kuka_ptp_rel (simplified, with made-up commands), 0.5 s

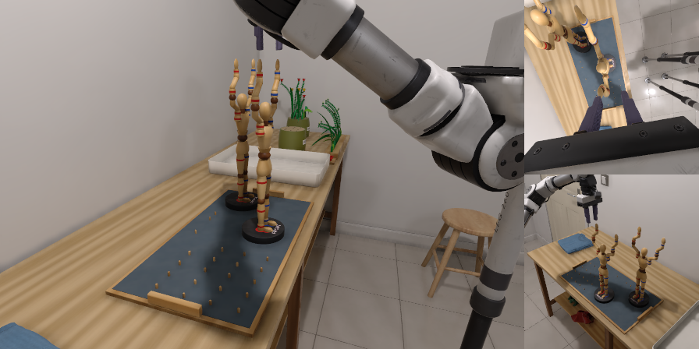R joints -28 121 62 88 55 110 14, 631 -203 517, -1 -8 -100, -100 -1 1, 34. Torso joints 673. Base. Camera 395 523 486, 30 -89 -34, -94 -33 1

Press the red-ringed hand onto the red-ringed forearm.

PTP_REL {A1 -5.66, A2 -1.49, A3 -5.82, A4 18.87, A5 -5.59, A6 -6.46, A7 -13.18}
GRIP(59.7)
